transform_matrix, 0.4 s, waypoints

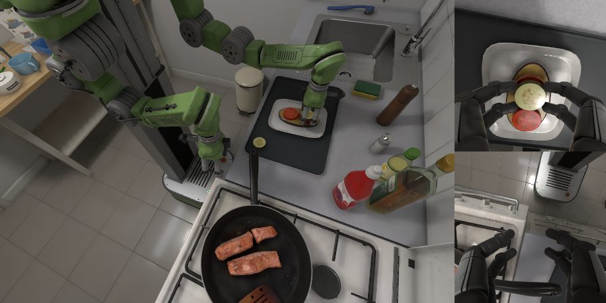R 360 -217 98, 0 0 -100, -25 97 0, 49, tips 18 -33 146, 18 33 146, -18 33 146, -18 -33 146. L 587 117 34, 0 0 -100, 14 -99 0, 37, tips 19 26 131, 18 -27 130, -18 -27 130, -18 27 130. Base. Camera 561 -468 681, -27 44 -86, 92 39 -9
right matrix: -0.969 -0.246 -0.002 0.360 -0.246 0.969 0.001 -0.217 0.002 0.002 -1.000 0.098; gripper: 0.049; thumb: 0.018 -0.033 0.146; index: 0.018 0.033 0.146; middle: -0.018 0.033 0.146; ring: -0.018 -0.033 0.146
left matrix: 0.991 0.137 -0.003 0.587 0.137 -0.991 0.000 0.117 -0.003 -0.001 -1.000 0.034; gripper: 0.037; thumb: 0.019 0.026 0.131; index: 0.018 -0.027 0.130; middle: -0.018 -0.027 0.130; ring: -0.018 0.027 0.130
base: 0.000 0.000 0.000

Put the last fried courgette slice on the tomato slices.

right matrix: -0.969 -0.246 -0.002 0.359 -0.246 0.969 0.001 -0.218 0.002 0.002 -1.000 0.098; gripper: 0.050; thumb: 0.018 -0.033 0.147
left matrix: 0.992 0.130 -0.004 0.574 0.130 -0.992 0.000 0.101 -0.004 0.000 -1.000 0.063; gripper: 0.047; thumb: 0.019 0.032 0.131; index: 0.018 -0.032 0.130; middle: -0.018 -0.032 0.130; ring: -0.018 0.032 0.130
